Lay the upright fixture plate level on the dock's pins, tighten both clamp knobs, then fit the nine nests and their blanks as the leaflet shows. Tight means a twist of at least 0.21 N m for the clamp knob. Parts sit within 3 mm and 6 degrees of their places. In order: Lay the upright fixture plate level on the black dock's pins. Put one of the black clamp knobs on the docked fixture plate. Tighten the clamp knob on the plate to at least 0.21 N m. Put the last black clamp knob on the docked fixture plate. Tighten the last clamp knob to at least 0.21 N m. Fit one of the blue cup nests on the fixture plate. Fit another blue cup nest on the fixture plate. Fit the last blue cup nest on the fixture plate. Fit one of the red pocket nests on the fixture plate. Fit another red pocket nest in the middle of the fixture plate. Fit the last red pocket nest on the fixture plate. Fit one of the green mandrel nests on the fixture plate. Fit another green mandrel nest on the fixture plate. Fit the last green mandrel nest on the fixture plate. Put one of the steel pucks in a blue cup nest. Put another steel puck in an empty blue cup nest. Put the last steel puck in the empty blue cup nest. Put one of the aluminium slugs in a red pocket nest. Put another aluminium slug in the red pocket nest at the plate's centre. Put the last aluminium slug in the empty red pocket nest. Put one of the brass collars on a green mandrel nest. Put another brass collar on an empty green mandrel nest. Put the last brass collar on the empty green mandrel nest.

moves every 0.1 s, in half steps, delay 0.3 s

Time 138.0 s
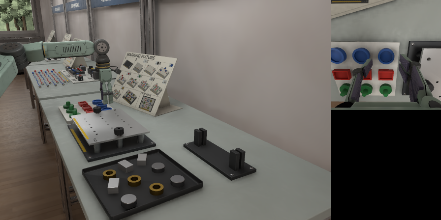C518 R429592573500600500548500413068e344536540

R500530500
hold
R499504498
hold
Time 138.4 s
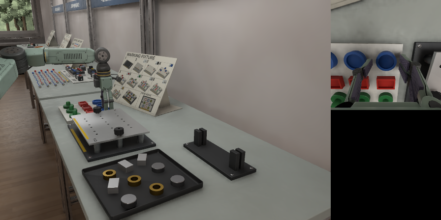C518 R429602573500600500548500412068e344540542

R500500500500500500474
hold
hold
hold
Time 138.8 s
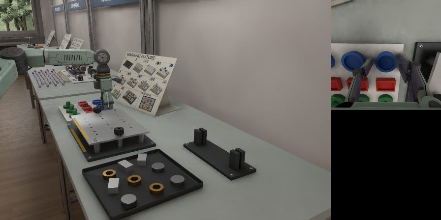C518 R428602573500600500548500412068e343541542

hold
hold
hold
hold
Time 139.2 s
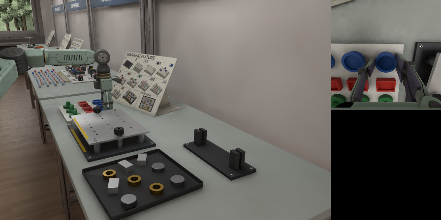C518 R428602573500600500548500412053e343541542

hold
hold
R500480500
R500454500
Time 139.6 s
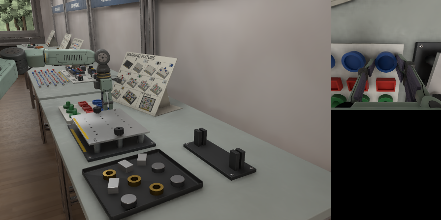C518 R428602573500600500548500412052e343541542

R502426496
R506410487
R519420461e517472490
R533442437e521490497
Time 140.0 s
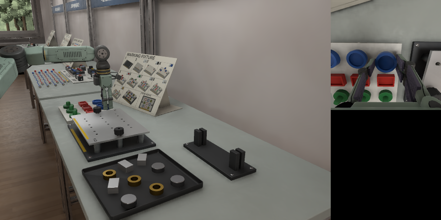C518 R428596573500600500548500413052e344539542

R542470420e525494499
R545490411
R549500405
R548502407e538504501
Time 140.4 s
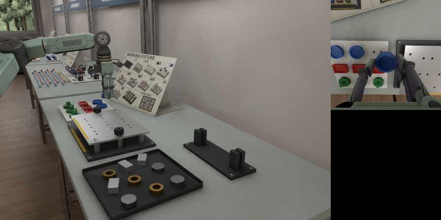C518 R433580563500600500548500413052e346533539

R548500407e545516506
R548500407e549508501
R546500408
R546502408
